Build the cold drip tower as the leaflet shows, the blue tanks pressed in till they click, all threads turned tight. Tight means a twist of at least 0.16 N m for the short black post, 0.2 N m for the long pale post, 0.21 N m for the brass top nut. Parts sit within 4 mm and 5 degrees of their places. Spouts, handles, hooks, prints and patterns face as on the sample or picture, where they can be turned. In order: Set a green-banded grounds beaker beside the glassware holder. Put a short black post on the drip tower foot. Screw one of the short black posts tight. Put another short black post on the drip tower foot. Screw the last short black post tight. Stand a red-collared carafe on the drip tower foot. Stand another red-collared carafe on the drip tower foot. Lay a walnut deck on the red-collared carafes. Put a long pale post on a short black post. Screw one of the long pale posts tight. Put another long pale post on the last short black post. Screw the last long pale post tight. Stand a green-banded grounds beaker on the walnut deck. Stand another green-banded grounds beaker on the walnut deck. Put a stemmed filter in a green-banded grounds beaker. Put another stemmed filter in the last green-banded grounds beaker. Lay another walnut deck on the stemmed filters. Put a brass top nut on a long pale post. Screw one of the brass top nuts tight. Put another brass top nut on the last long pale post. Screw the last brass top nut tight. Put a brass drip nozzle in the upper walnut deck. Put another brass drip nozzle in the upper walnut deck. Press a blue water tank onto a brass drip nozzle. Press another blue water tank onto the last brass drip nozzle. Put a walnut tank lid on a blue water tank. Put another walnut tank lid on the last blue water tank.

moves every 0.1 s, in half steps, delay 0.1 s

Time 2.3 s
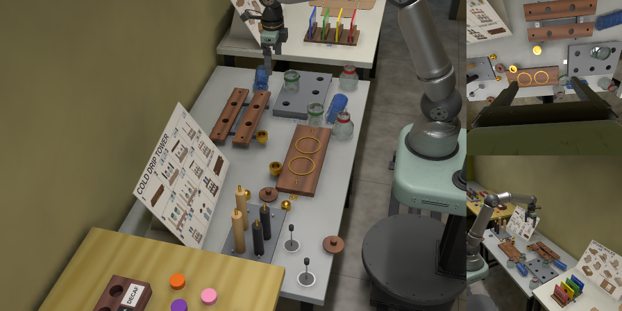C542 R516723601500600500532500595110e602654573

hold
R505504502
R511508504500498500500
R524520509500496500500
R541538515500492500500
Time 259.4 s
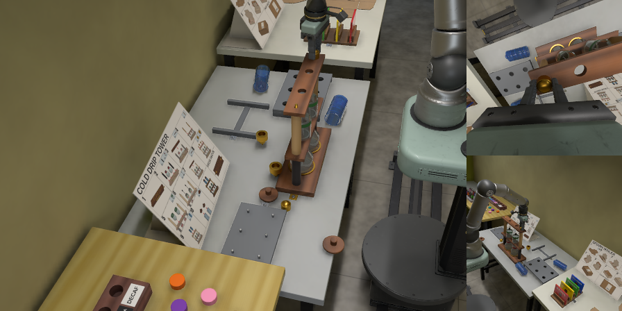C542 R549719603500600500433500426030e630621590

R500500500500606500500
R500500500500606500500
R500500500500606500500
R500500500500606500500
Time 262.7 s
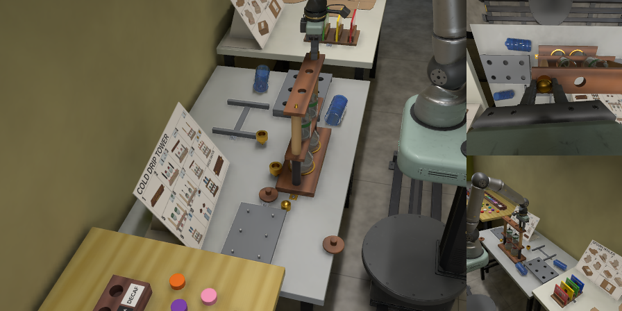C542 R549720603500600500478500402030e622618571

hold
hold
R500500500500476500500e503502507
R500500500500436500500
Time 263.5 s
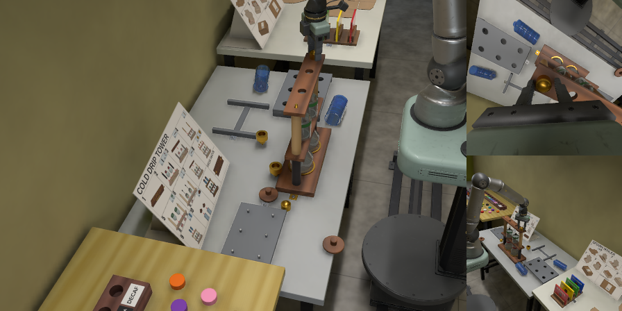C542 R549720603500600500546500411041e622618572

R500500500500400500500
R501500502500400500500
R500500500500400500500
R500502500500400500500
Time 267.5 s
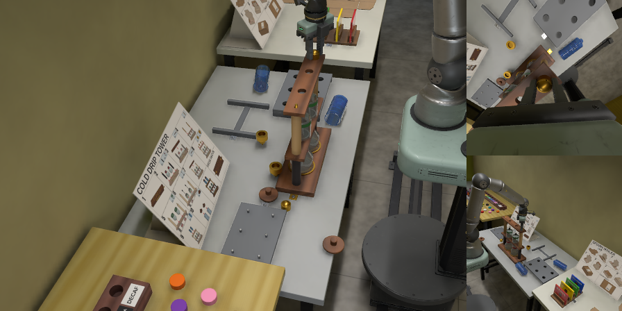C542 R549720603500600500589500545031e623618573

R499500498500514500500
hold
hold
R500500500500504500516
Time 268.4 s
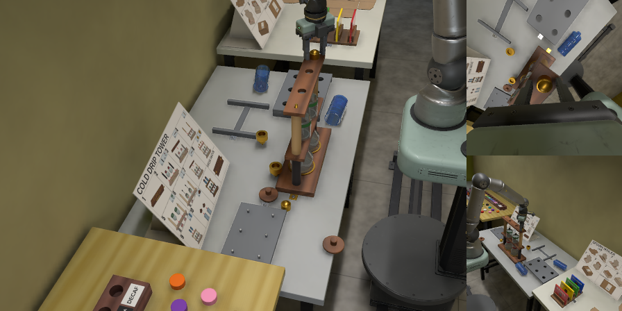C542 R549720603500600500592500540047e623618573

R499488498
R499474492
R493458475
R487450455501504502500
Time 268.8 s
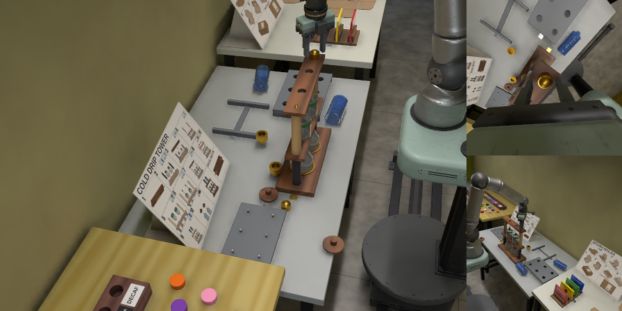C542 R548714601500600500592500539047e625618570

R479458431503508501500
R471474412505512502500
R465488404507516501500
R464496402507516501500
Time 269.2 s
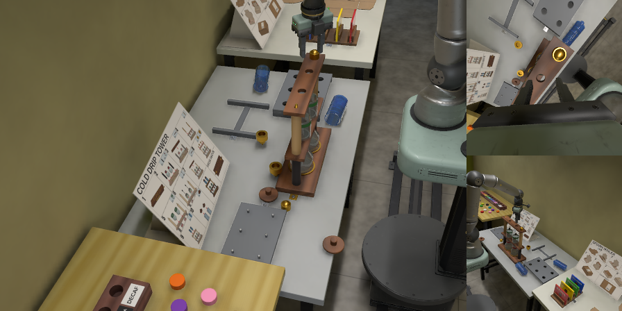C542 R542708583499600504595500531047e626617564

R462502401507514501500
R464504400506514504500e469506518
R464508400506516504500e458510523
R463510403507516501500
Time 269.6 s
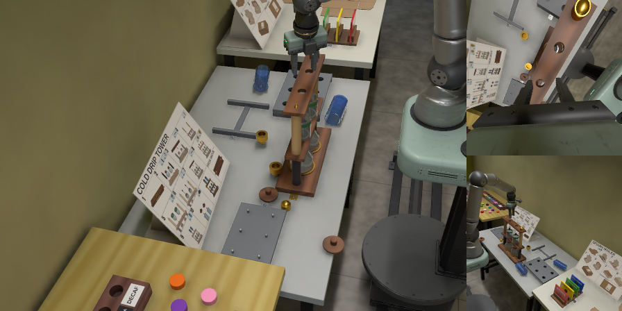C542 R534709561498599510598500520047e619618567

R463514398507516501500
R464516402505516502500
R466522406505516502500
R466530410507516501497
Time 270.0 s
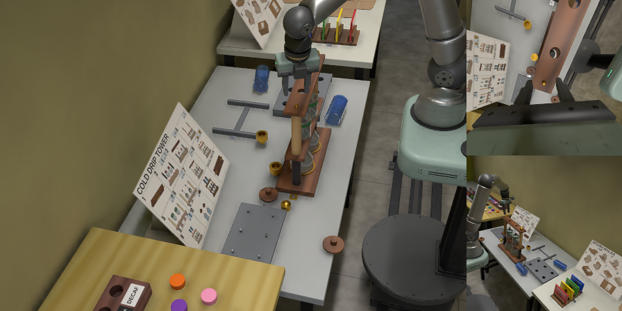C542 R526712539499599516600500508047e603623568

R468544420507516501500
R473560433507514501500
R481580451506514499500e426544480
R487594469506516499500e430546480
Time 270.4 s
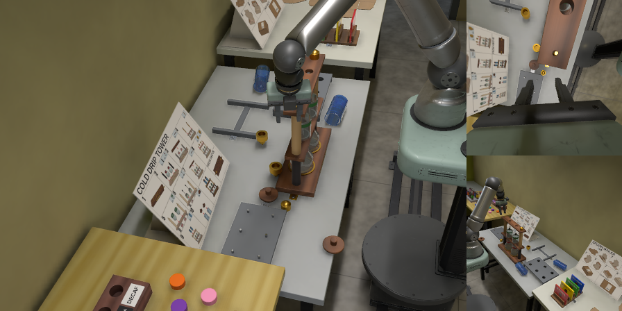C542 R520726524501598521600500496044e585632563

R491602484506516499500e439546479
R494604487507516501500e442548477
R495606493507516501500
R497608497506514499500
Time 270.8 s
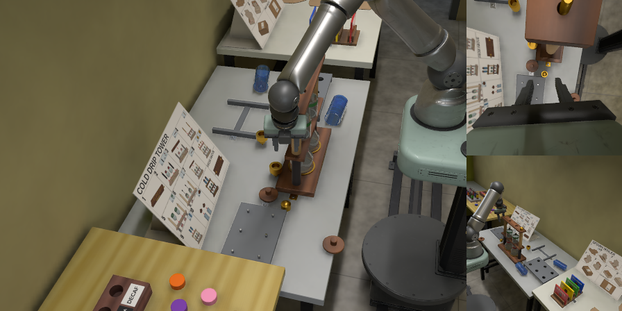C542 R519749521504596527599500484044e571643557

R499606498506514499500
R497606499508516499500e448562475
R497606499506516498500e448568476
R498604501506512498500e458566473
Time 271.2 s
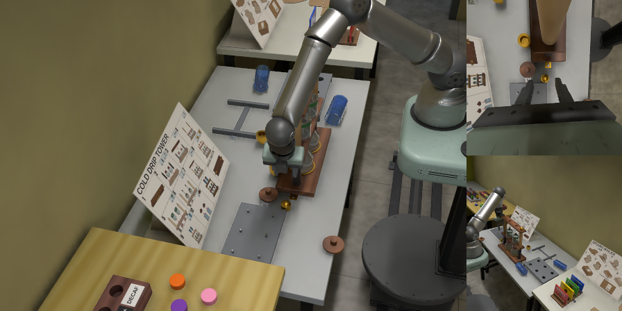C542 R518773521510595531596499472044e560657551

R500592500504508500500e471554463
R500576500e485536456
R500552500e493524464
R499530498e497514477
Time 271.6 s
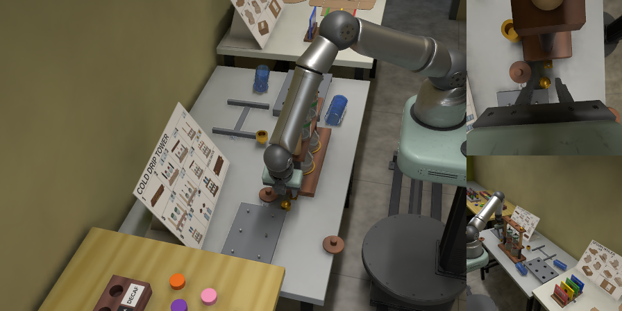C542 R518790521511594533595500468044e555667543

R500514500e498506490
R500504500e498502496
hold
hold
R500510500
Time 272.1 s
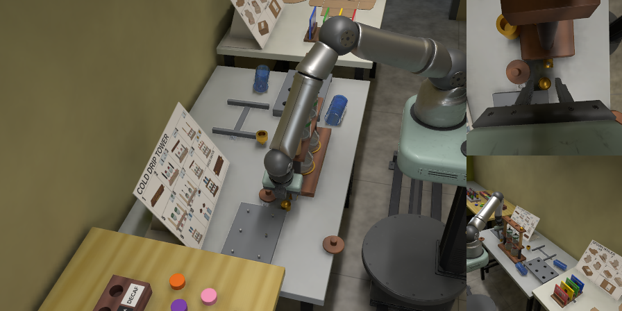C542 R518792521511594533595500469044e555668541

R500522500e497512484
R500532500e499516472
R499538498e497522468
R500534500e498520475
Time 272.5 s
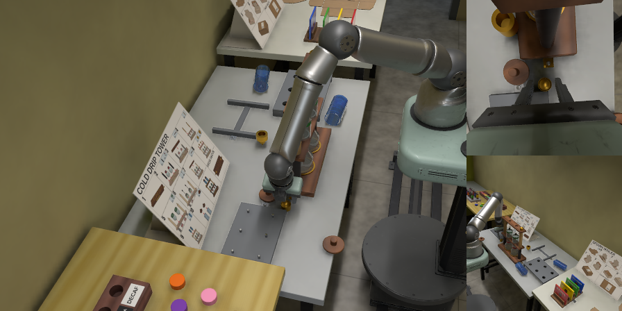C542 R518797521511594532595500469044e554671537

R500522500e498514481
R500510500e500506489
hold
R500500500
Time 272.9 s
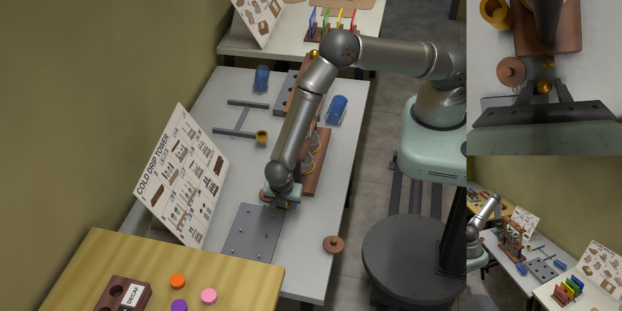C542 R518801521511594533595500469044e554673534

R502500499500500500460
R500500500500500500460
R500500500500500500468
hold
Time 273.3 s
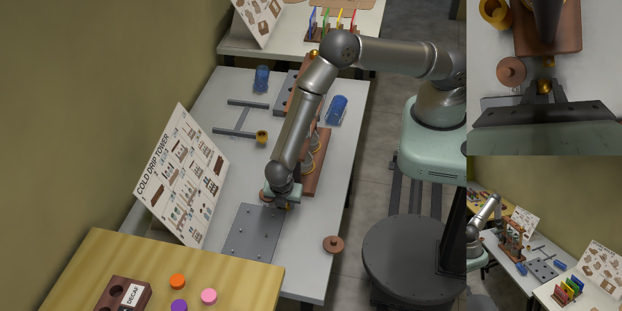C542 R518801521511594532595500469031e554673534

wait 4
R500486500
R500472500
R500456500500496500500
R498442501500492500500
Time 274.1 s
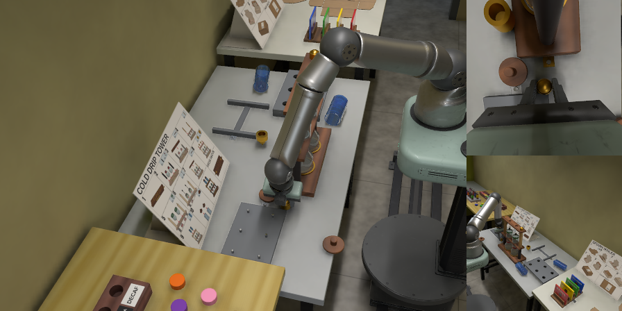C542 R518797521511594532595500469031e556669535

R497420499500484500500
R498404501500476500500e535434522
R498394501500474500500e540432526
R498392501502472499500e545434524
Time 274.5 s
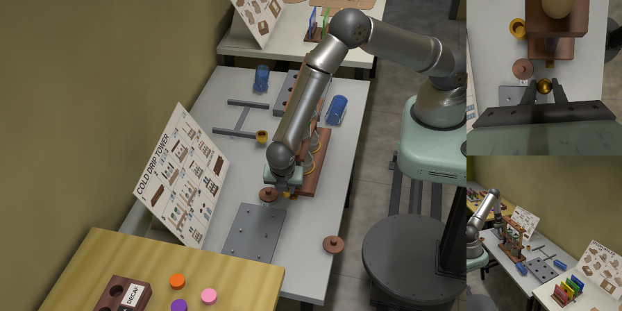C542 R518779521505594533599500483031e564654539

R498392501502472499500
R498392501500472500500
R497390499499472498500
R498392501499472498500
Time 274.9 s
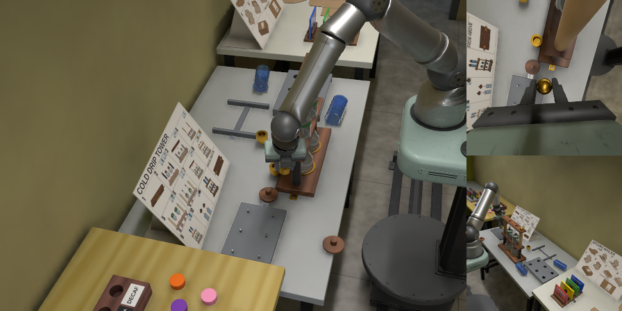C542 R517755521498594534600500505031e576641544

R500392504500472500500
R502394510500472500500
R508394518502472499500e561456530
R513398529502470499500
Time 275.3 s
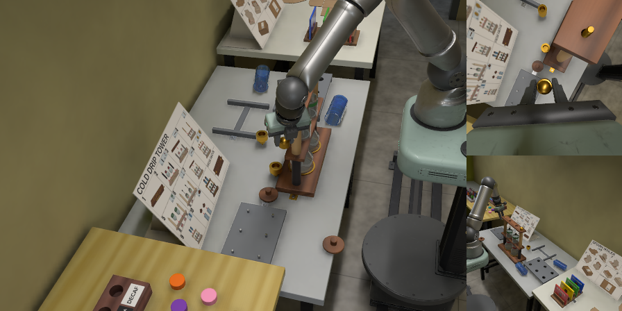C542 R517731522491594532596500527031e589630550

R520406541500470500500
R527414552500472500500
R531428561500470500500
R533448562500468500500
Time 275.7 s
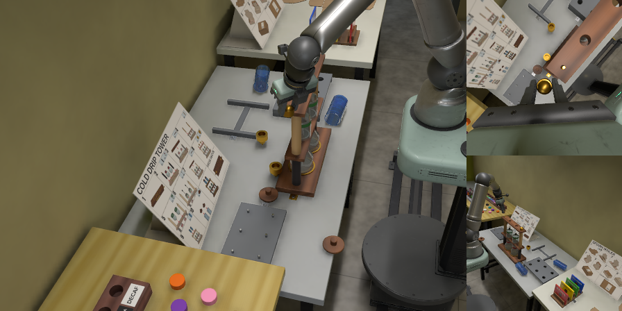C542 R522710532483594530588500548031e609621556

R525486548500468500500
R515520529502474499500
R504534514502484499500
R502528504
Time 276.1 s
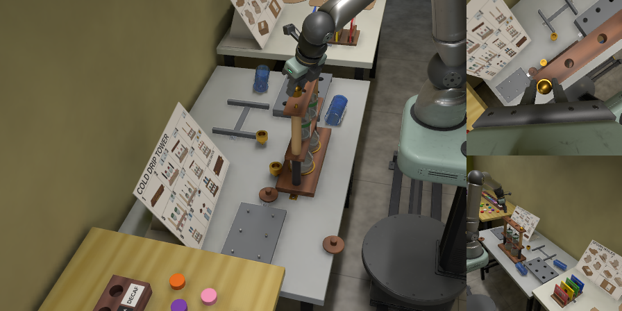C542 R527710542478594526576500566031e617618557

R500516500
hold
hold
hold
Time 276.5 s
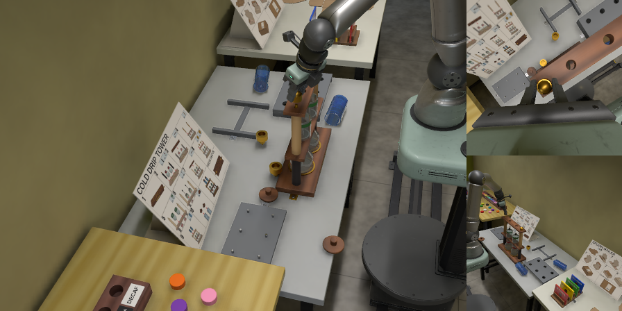C542 R527713542477594526575500567031e616619557

R500508500
R500516500
R500518500
R500518500
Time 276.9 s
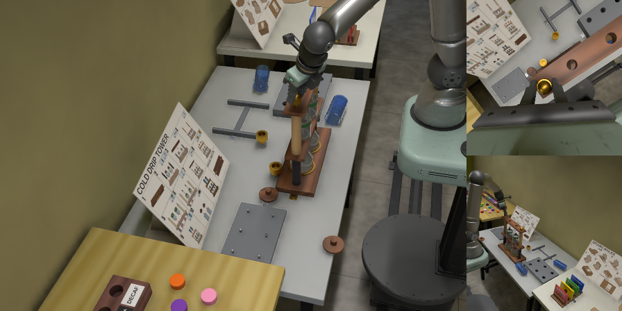C542 R527715542477594526575500566031e615619557

R500516500
R500514500
hold
hold
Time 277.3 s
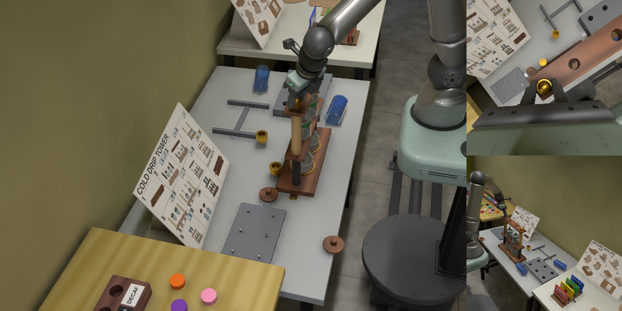C542 R527718542477594526575500566031e613619557

R500502500500500500516
hold
hold
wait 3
R499500498497494497500
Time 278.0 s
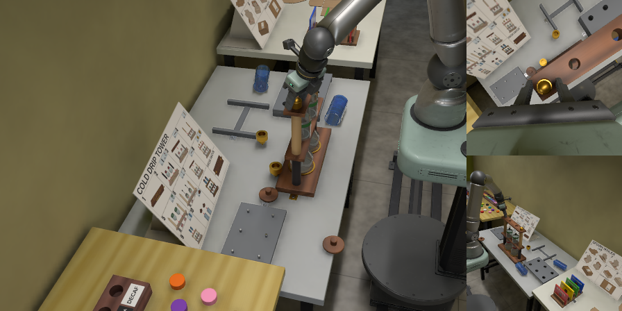C542 R527719542477594526575500566047e613619557

R499500498493488494500
R499500498492482491500
R499500498488476488500
R501502497487472486500
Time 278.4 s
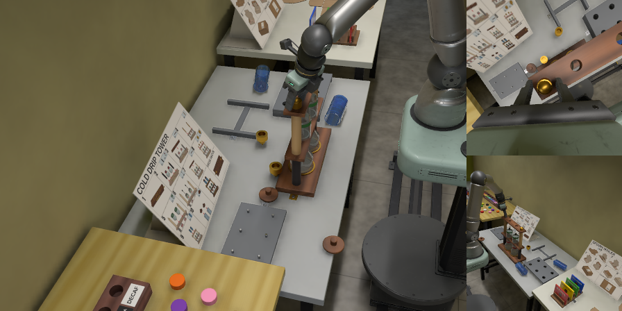C542 R527719541480596518567500574047e613619559

R502502499489472485500
R502502499491472484500
R502500499491474484500
R504500498491474484500
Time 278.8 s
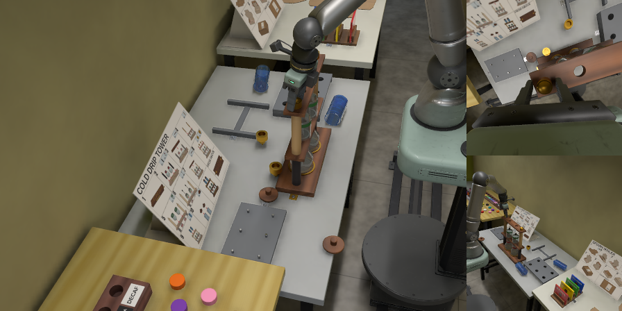C542 R527719541489599507550500587047e610620562

R502500499492474486500
R502500499494478487500
R502500499496484491500
hold
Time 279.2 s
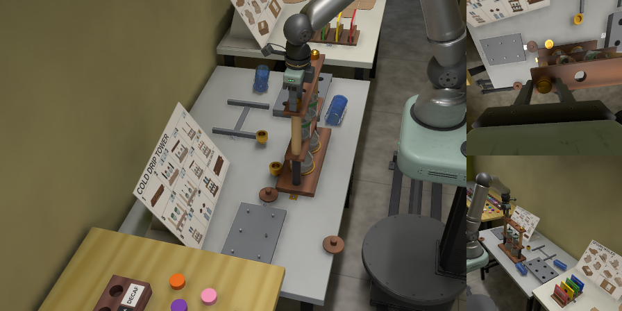C542 R528719541499600500533500594047e607622564

hold
hold
hold
R500500500502454499500
